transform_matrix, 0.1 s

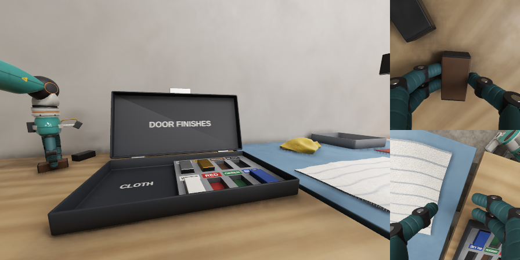R 430 -296 151, 0 0 -100, -64 77 0, 46, tips 0 -32 146, 12 31 147, -12 31 147. L 540 535 28, 1 0 -100, -59 -81 0, 32, tips 0 24 145, 12 -24 147, -12 -25 146. Base. Camera 193 13 189, 98 14 -14, 14 -99 0
right matrix: -0.766 -0.643 -0.003 0.430 -0.643 0.766 0.000 -0.296 0.002 0.002 -1.000 0.151; gripper: 0.046; thumb: 0.000 -0.032 0.146; index: 0.012 0.031 0.147; middle: -0.012 0.031 0.147
left matrix: 0.809 -0.588 0.005 0.540 -0.588 -0.809 0.002 0.535 0.003 -0.005 -1.000 0.028; gripper: 0.032; thumb: 0.000 0.024 0.145; index: 0.012 -0.024 0.147; middle: -0.012 -0.025 0.146
base: 0.000 0.000 0.000

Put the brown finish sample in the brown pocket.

right matrix: -0.765 -0.644 -0.003 0.430 -0.644 0.765 0.000 -0.296 0.002 0.002 -1.000 0.151; thumb: 0.000 -0.031 0.146; index: 0.012 0.031 0.146; middle: -0.012 0.030 0.147
left matrix: 0.848 -0.530 0.005 0.536 -0.530 -0.848 0.003 0.529 0.003 -0.005 -1.000 0.068; gripper: 0.016; thumb: 0.000 0.007 0.139; index: 0.012 -0.011 0.143; middle: -0.012 -0.012 0.142
